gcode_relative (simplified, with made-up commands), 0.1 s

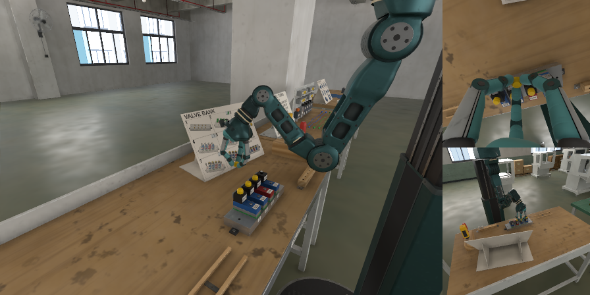R 450 31 146, 3 -2 -100, -90 -44 -2, 15, tips 0 -14 152, 14 8 152, -14 8 152. Base. Camera 259 717 493, 31 -87 -38, -94 -34 1

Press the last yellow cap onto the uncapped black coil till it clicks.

G91 G1 X-20.2 Y-13.0 Z-1.2 A-0.1 B-0.1 C-0.7 S0.3
